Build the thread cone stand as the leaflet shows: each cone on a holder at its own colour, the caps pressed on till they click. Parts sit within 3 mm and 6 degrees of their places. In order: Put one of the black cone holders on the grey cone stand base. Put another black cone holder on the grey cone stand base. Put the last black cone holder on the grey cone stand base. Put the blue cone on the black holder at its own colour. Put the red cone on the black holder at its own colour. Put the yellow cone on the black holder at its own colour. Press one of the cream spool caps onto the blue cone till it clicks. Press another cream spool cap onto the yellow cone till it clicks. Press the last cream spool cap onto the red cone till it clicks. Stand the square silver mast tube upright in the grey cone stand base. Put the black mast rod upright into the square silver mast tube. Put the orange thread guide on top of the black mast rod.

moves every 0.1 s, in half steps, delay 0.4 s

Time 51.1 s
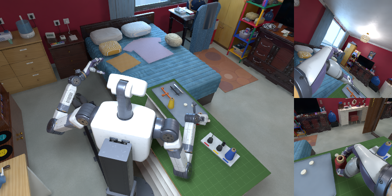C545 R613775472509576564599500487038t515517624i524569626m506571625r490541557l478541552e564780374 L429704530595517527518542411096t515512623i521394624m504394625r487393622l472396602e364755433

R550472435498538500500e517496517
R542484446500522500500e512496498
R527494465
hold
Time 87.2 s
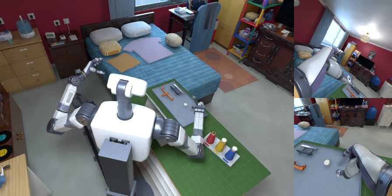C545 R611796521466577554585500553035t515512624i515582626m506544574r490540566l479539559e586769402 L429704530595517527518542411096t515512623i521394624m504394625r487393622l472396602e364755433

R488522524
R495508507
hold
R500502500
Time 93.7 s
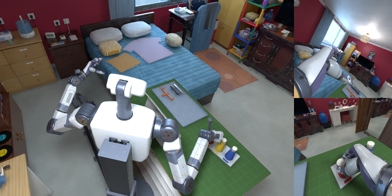C545 R635785445512576564598501481015t517525624i515565625m506545563r490543556l478541551e561773351 L429704530595517527518542411096t515512623i521394624m504394625r487393622l472396602e364755433

hold
Rt502532487i506469486
Rt500525492i504476491m500501499r500501499l500501500
Rt500516495i503484495l500501499
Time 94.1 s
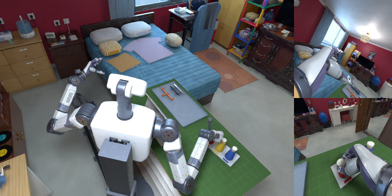C545 R635785445511576564598501481015t516525624i515564625m506545563r490543556l478541551e562773351 L429704530595517527518542411096t515512623i521394624m504394625r487393622l472396602e364755433

hold
Rt500513497i502488497l501500500
Rt500505499i500496499l500500501
R500500498t500499500i499501500
Rt500498500i500503500
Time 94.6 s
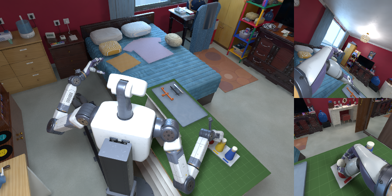C545 R635785445511576564598502481016t515524624i515565625m506546562r490543555l478542550e562773351 L429704530595517527518542411096t515512623i521394624m504394625r487393622l472396602e364755433

R500498498t500496500i500505500
R500496500t499487500i500516500m500501503r500499502l500500502
R500488500t500489500i500514500m500498507r500499505l501498504
R500458500t500493500i500509500m500499507r500497508l501497506
R500424502t500499500m500500506r500499504l501498503e539486503
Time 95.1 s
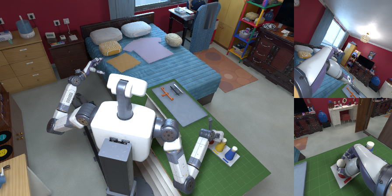C545 R635785445511576564598502481020t516521624i515567625m506546562r490544555l478542551e562772351 L429704530595517527518542411096t515512623i521394624m504394625r487393622l472396602e364755433

R498400502t500501500m500500505r500500502l500500502e556480509
R500388502m500499504r500500502l500500502e566476517
R500384500t500501500m500499503e571474524
R500382500e576468532
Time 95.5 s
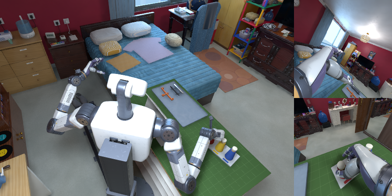C545 R635779445511576564598502481037t515511624i515581626m506544569r490541561l478540556e563772352 L429704530595517527518542411096t515512623i521394624m504394625r487393622l472396602e364755433

R500384502r500500502l501500501e581462537
R500390502l501500501e580458539
R500414502e564462532
R500438500r500499501l500499501e544468523
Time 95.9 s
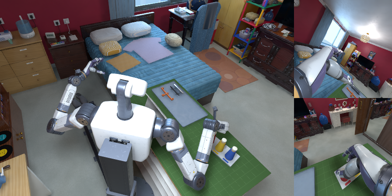C545 R635756445511576564598502481036t515512624i515581626m506544574r490541564l478540558e576767355 L429704530595517527518542411096t515512623i521394624m504394625r487393622l472396602e364755433

R500468500
hold
hold
hold
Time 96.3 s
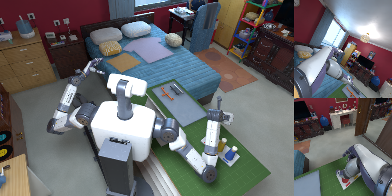C545 R635735445511576564598502481036t515512624i515581626m506544574r490541565l479540559e592759362 L429704530595517527518542411096t515512623i521394624m504394625r487393622l472396602e364755433

hold
R500500500
R500490500e500492500 L500492500e500492500
R500476500e500476500 L500476500e500476500
R500460500e500460500 L500460500e498460500
R500450500e505452503 L500448500e496452503
R500444500e509450505 L500444500e495448505
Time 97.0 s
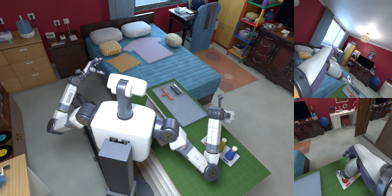C545 R635733445511576564598502481036t515512624i515581626m506544574r490540566l479539560e595757363 L429704530595517527518542411096t515512623i521394624m504394625r487393622l472396602e364755433

R500452500e505454503 L500452500e498454502
R500456500e500458500 L500456500e500458500
R500460500e498460498 L500460500e502460498
R500456500e500456500 L500456500e500456500
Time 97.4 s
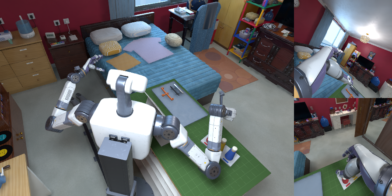C545 R635725445511576564598502481036t515512624i515581626m506544574r490540566l479539560e595750364 L429696530595517527518542411096t515512623i521394624m504394625r487393622l472396602e363747433

R500462500e495460497 L500462500e502460498
R500474500e491468493 L500472500e505468495
R500490500
hold
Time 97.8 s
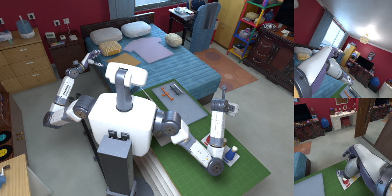C545 R635715445511576564598502481036t515512624i515581626m506544574r490540566l479539560e596740364 L429686530595517527518542411096t515512623i521394624m504394625r487393622l472396602e363738434

hold
hold
hold
hold
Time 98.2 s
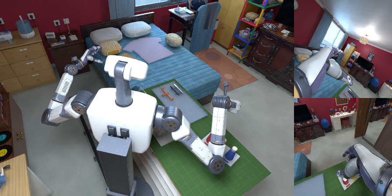C545 R635709445511576564598502481036t515512624i515581626m506544574r490540566l479539560e595734363 L429680530595517527517542411096t515512623i521394624m504394625r487393622l472396602e364731433

B502502502
B507506507
B514512514
B520518521
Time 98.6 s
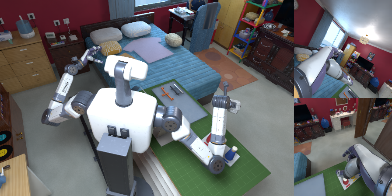C545 R635709445511576564598502481036t515512624i515581626m506544574r490540566l479539560e595734364 L429681530595517527518542411096t515512623i521394624m504394625r487393622l472396602e364732433

B527523528
B533527533
B539531538
B544534543
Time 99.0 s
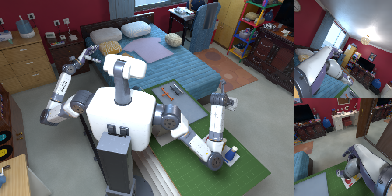C545 R631710453509576564599502484036t515512624i515581626m506544574r490540566l479539560e593734369 L423680532594517529520542412096t515512623i521394624m504394625r487393622l472396602e361732434

B549535546
B555535550
B558535552
B560533552
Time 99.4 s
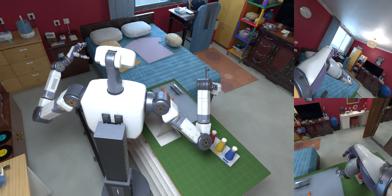C545 R613709487502576565600502494036t515512624i515581626m506544574r490540566l479539560e586734397 L398680544591517539529542414096t515512623i521394624m504394625r487393622l472396602e348732438

B562531553
B563529554
B562525552
B560521548
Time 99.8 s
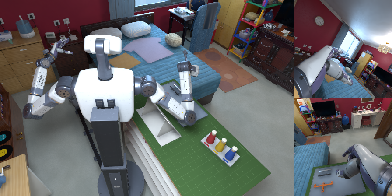C545 R585710534493577564600502509036t515512624i515581626m506544574r490540566l479539560e572734438 L364681558584517552542542419096t515512623i521394624m504394625r487393622l472396602e331732444

B557518546
B552514542
B546511537
B540509532
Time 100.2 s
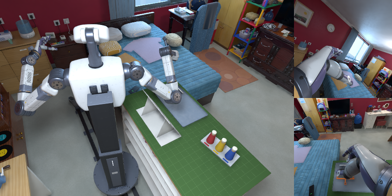C545 R553709579483577562597502525036t515512624i515581626m506544574r490540566l479539560e555734483 L331681568574517565554542427096t515512623i521394624m504394625r487393622l472396602e316732451

B532506526
B524503519
B515502512
B507501506
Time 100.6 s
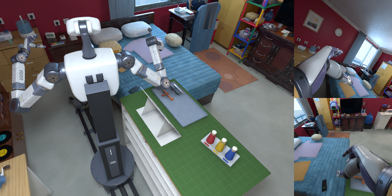C545 R527710612475577559593502536036t515512624i515581626m506544574r490540566l479539560e539734518 L307681574566517573563542434096t515512623i521394624m504394625r487393622l472396602e306732456

hold
hold
hold
hold
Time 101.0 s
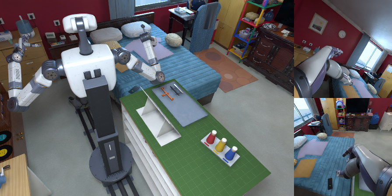C545 R515710626472577558591502541036t515512624i515581626m506544574r490540566l479539560e530734535 L298681577562517577566542437096t515512623i521394624m504394625r487393622l472396602e302732458

hold
Ri500501500m500500501
Rt500496501i502506501m499500509
Rt500488501i504513501m498507528
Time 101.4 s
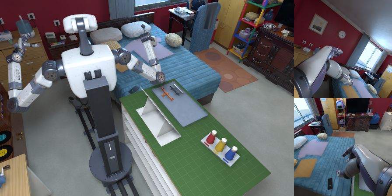C545 R516709625472576558591502541036t515512624i515581626m506544574r490540566l479539560e530734536 L299680575562517577566542438096t515512623i521394624m504394625r487393622l472396602e302732458

Rt500480500i505520499m499534546
Rt500481498i506515498m500557540
Rt500487498i505511498m501547523
Rm502529504
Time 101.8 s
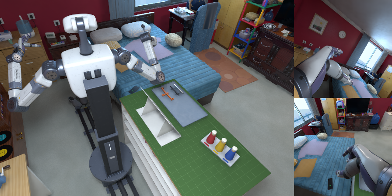C545 R515709625472576558591502541039t515510625i516585626m506543580r490540566l479539560e530734536 L298681576562517577566542437096t515512623i521394624m504394625r487393622l472396602e301732458

Rm501514499
Rm501508499
R509508494t500512501i500491501m500490500
R532526484498500498500t500517501i500488501m500488500
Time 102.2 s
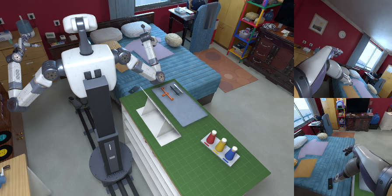C545 R515709625472576558591502541096t515488623i523605625m505596626r490540566l479539560e530734536 L298681576562517577566542438096t515512623i521394624m504394625r487393622l472396602e301732458

R553548479491500495500t500516501i500487500m500488500
R565568479482498491500t500513500i501489500m500488500
R568580482476498488500t500514500i501488500m500488500
R569588486469498485500t500514500i500488500m500488500e513488455
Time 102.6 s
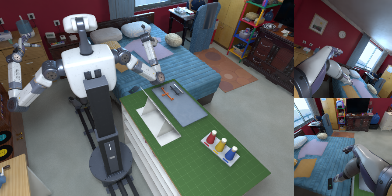C545 R517711625472577558591502542090t515494624i523600626m506599626r490540566l479539560e530734535 L298681576562517577566542438096t515512623i521394624m504394625r487393622l472396602e301732458

R565588491466498481500t500512500i500489500m500488500e519480468
R563588491466498481500t500501500i500496500m500495500e520478476
R563590489466498481500t500509498i500495499m500494498r500500499l500501499e519478483
R563588489468498481500t500502500i500495500m500496500r499500500l500501500e519478491
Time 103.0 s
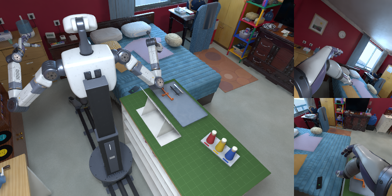C545 R530725620477586546591502542056t515513624i524584626m506583625r490540566l479539560e528738524 L298680575562517577566542438096t515512623i521394624m504394625r487393622l472396602e301732458

R565590489466498481500e518478497
R565592491466498481500t500503500i500498500m500498500e519476507
R563592491466498481500t501518495i499491498m500491497r500501498l501500498e518476513
R561592492466498481500t500502500i500498500m500498500r501500500l501499500
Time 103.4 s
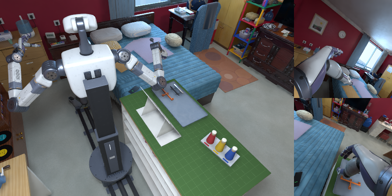C545 R544745617488596523590501544038t515522624i524576625m506574624r490540565l478539559e532733519 L298681576562517577566542438096t515512623i521394624m504394625r487393622l472396602e301732458

R563592491466498481500t500495501i500501500m500502501
R561592492466498481500
R559594492468498481500
R558598492468498481500e501492553
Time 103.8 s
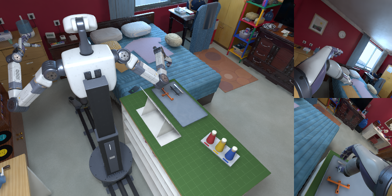C545 R558764614500600499589500546021t516532622i523568624m506567624r490540565l479540559e536729519 L298680576562517577566542438096t515512623i521394624m504394625r487393622l472396602e301732458

R557598490469498483500
R555592491473498484500
R549588492480498487500
R537572492488498492500
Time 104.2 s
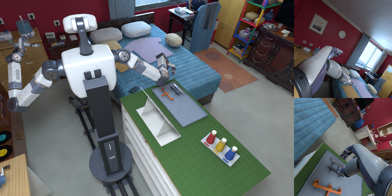C545 R571784611513596475588500547033t515523624i524571625m506571625r491540566l479539559e537726527 L298680576562517577566542438096t515512623i521394624m504394625r487393622l472396602e301732458

R523550494
R510526496
R502508500
hold
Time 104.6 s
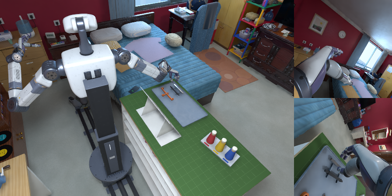C545 R583802608523588458588500548034t515523624i524571625m506572625r491540566l479539559e534728539 L298681576562517577566542437096t515512623i521394624m504394625r487393622l472396602e301732458

hold
R498514502t500503500i500498500m500497500
R499526504t500504500i500497500m500495500
R498532502t500504500
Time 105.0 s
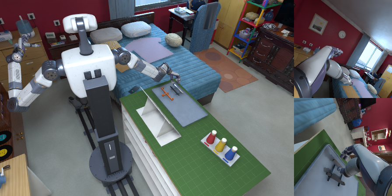C545 R585807607523587457588500548034t515523624i524571625m506572625r491540566l479539559e532730542 L298680576562517577566542438096t515512623i521394624m504394625r487393622l472396602e302732458

R498526502t500504500i500497500m500495500
R498520500t500503500i500497500m500495500
R500510500t500503500m500495500
R502504500t500503500i500497500m500495500
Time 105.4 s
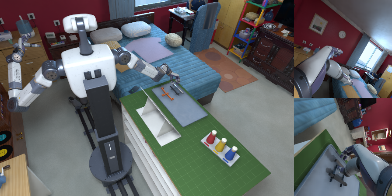C545 R585810608523587458588500548028t515526624i524569625m506568625r491540566l479539559e530731544 L298680576562517577566542438096t515512623i521394624m504394625r487393622l472396602e302732458

Rt500503500i500497500m500495500
Rt499503500m500495500
Rt499503500i500497500m500495500
Rt500504500i500497500m500495500
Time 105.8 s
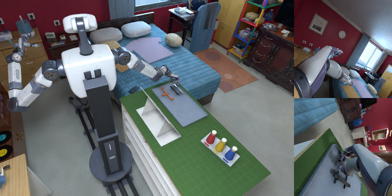C545 R585814608523587458588500548020t516529624i524566625m506562625r491540566l479539559e528733546 L298680576562517577566542438096t515512623i521394624m504394625r487393622l472396602e302732458

Rt500499500i500497501m500500499
Ri500497500m500500499
Ri500496500
Ri500495500
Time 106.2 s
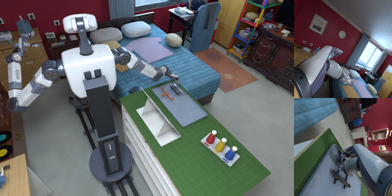C545 R585814608523588458588500548013t515532624i524563625m506557626r491540566l479539559e528733546 L298680576562517577566542438096t515512623i521394624m504394625r487393622l472396602e302732458

Ri500496500
Ri500495500
Rt500501500i500497500
Rt501509498i499497499m500497499l500501499
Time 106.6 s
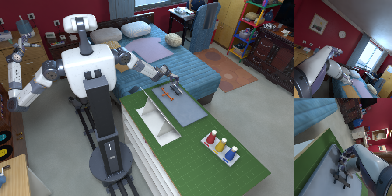C545 R585814608523588458588500548012t515531624i524559625m506557625r491540566l479539559e528733546 L298680576562517577566542438096t515512623i521394624m504394625r487393622l472396602e302732458

Rt502517495i498494497m500494497r500500497l500500498
Rt502521493i498492496m499492496l501500497
Ri498491496m499492496l501500497
Ri498490496m499491496r500500497
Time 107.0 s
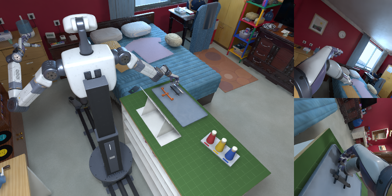C545 R585814608523588458588500548011t515530624i524555626m506557625r491540566l479539559e528733546 L298680576562517577566542438096t515512623i521394624m504394625r487393622l472396602e302732458

R500500498l500500498
Rr499500497l500500498
Rl501498500
hold
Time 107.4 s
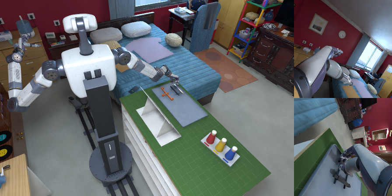C545 R585814608523588458588500548007t515534624i523555625m506556625r491540563l479539556e528733546 L298680576562517577566542438096t515512623i521394624m504394625r487393622l472396602e302732458

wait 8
R500490500
R500474500
R500446500
R500422500
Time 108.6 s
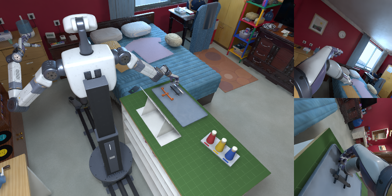C545 R585814608523587458588500548007t515534624i523555625m506556625r490540560l480537555e528733546 L298680576562517577566542438096t515512623i521394624m504394625r487393622l472396602e302732458

R500402500
R500392498e544448470
R500392498
R500396500
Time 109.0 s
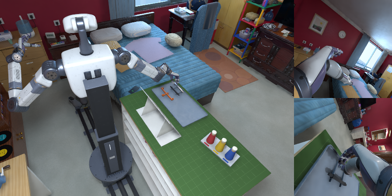C545 R585806608524588458588500548007t515534624i523555625m506556625r490540560l480537555e531731543 L298681576562517577566542438096t515512623i521394624m504394625r487393622l472396602e302732458

R500418500
R500442500
R500472500
hold
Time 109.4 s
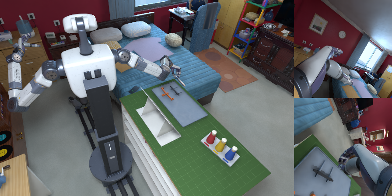C545 R585784608524588458587499549007t515534624i523555625m506556625r490540560l480537555e539721536 L298680576562517577566542438096t515512623i521394624m504394625r487393622l472396602e302732458

R500500500
hold
hold
B497500498
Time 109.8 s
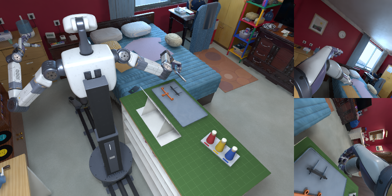C545 R585774608524588458588500548007t515534624i523555625m506556625r490540560l480537555e542717534 L298680576562517577566542438096t515512623i521394624m504394625r487393622l472396602e302732458

B491499492
B482498484
B473497476
B464495468
B456493461
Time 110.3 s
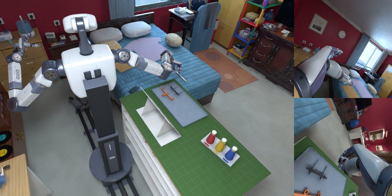C545 R585774606523587457588500548007t515534624i523555625m506556625r490540560l480537555e542717534 L299681576562517576566542437096t515512623i521394624m504394625r487393622l472396602e302732458

B449491455
B444488450
B440484446
B437481443
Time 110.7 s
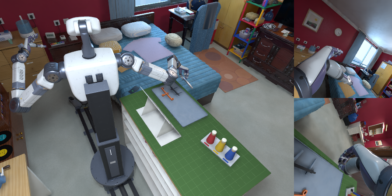C545 R601774581520587456591500541007t515534624i523555625m506556625r490540560l480537555e551717516 L313681574569517571560542432096t515512623i521394624m504394625r487393622l472396602e305732457

B435478441
B436475440
B438472441
B442471444
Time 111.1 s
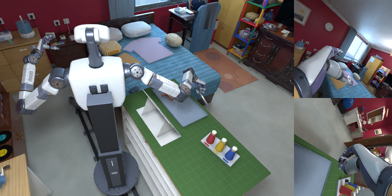C545 R628774531513588453597500526007t515534624i523555625m506556625r490540560l480537555e567717476 L342681568579517560549542424096t515512623i521394624m504394625r487393622l472396602e316732454

B447471448
B454471452
B461473458
B468477465
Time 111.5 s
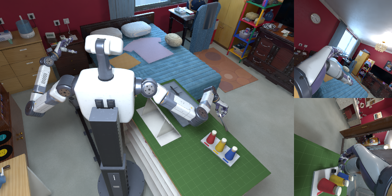C545 R654774470504588452600500508007t515534624i523555625m506556625r490540560l480537555e583717426 L380680557588517545535542416096t515512623i521394624m504394625r487393622l472396602e332732450

B476481472
B483486479
B490492488
hold
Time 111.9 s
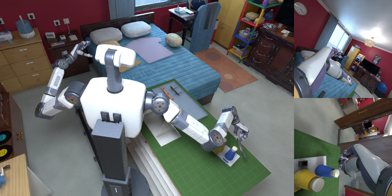C545 R670774421497588452600500494007t515534624i523555625m506556625r490540560l480537555e594717386 L410680546593517532523542412096t515512623i521394624m504394625r487393622l472396602e349732446

hold
hold
hold
hold
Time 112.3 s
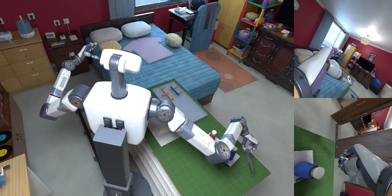C545 R675774403495588452599500489007t515534624i523555625m506556625r490540560l480537555e597717369 L422680542595517527518542411096t515512623i521394624m504394625r487393622l472396602e356732445

hold
hold
hold
hold
